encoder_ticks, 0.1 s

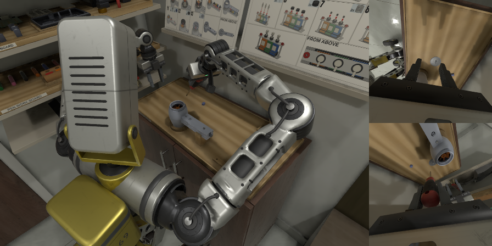R joints 121 22 -96 87 -63 58 11, 487 52 250, 29 56 -78, -83 55 9, 33. L joints 125 44 -118 74 119 -91 98, 513 290 169, 3 -9 -100, 95 -31 6, 45. Torso joints 267. Base. Camera -110 -346 683, 58 47 -67, 56 -82 -9
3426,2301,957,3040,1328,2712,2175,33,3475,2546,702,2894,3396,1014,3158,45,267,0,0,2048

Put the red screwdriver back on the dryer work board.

3389,2308,964,3063,1273,2663,2050,18,3457,2553,768,2911,3463,1057,3184,45,267,0,0,2048
